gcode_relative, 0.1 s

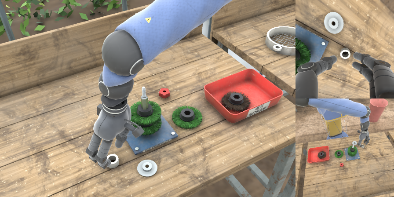R 740 65 58, 16 7 -98, -21 98 4, 46, tips 0 -35 176, 15 34 177, -15 34 177. Base. Camera 245 347 746, 56 -49 -67, -68 -73 -4

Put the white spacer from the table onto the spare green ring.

G91 G1 X-0.3 Y1.1 Z-7.2 A-1.0 B2.7 C0.0 S44.9
M100 (thumb) 0.0 -3.4 0.8
M100 (index) 0.0 2.6 0.6
M100 (middle) 0.0 2.4 0.7
